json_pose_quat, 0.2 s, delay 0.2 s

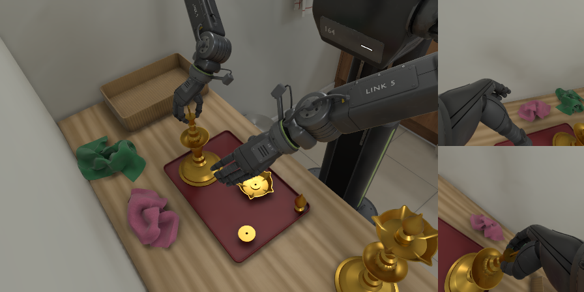R 528 -174 1084, 0 0 -100, 99 -11 0, 21, tips 13 23 104, 17 56 105, 3 58 105, -10 53 102, -23 55 92. L 571 80 1179, 6 -64 -77, -100 -9 0, 81, tips 13 10 103, 18 -89 104, 3 -89 105, -11 -90 102, -24 -88 86. Base. Camera 815 431 1696, -34 -57 -75, -80 59 -8
{"right": {"position": [0.528, -0.174, 1.084], "rotation": [0.001, 0.747, 0.665, 0.000], "gripper": 0.021, "thumb": [0.013, 0.023, 0.104], "index": [0.017, 0.056, 0.105], "middle": [0.003, 0.058, 0.105], "ring": [-0.010, 0.053, 0.102], "little": [-0.023, 0.055, 0.092]}, "left": {"position": [0.571, 0.080, 1.179], "rotation": [0.229, 0.694, -0.634, 0.251], "gripper": 0.081, "thumb": [0.013, 0.010, 0.103], "index": [0.018, -0.089, 0.104], "middle": [0.003, -0.089, 0.105], "ring": [-0.011, -0.090, 0.102], "little": [-0.024, -0.088, 0.086]}, "base": [0.000, 0.000, 0.000]}

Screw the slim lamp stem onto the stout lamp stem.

{"right": {"position": [0.530, -0.174, 1.086], "rotation": [0.001, 0.815, 0.579, 0.001], "gripper": 0.004, "thumb": [0.016, 0.053, 0.091], "index": [0.017, 0.039, 0.099], "middle": [0.003, 0.047, 0.101], "ring": [-0.010, 0.052, 0.102], "little": [-0.023, 0.053, 0.092]}, "left": {"position": [0.572, 0.080, 1.178]}}
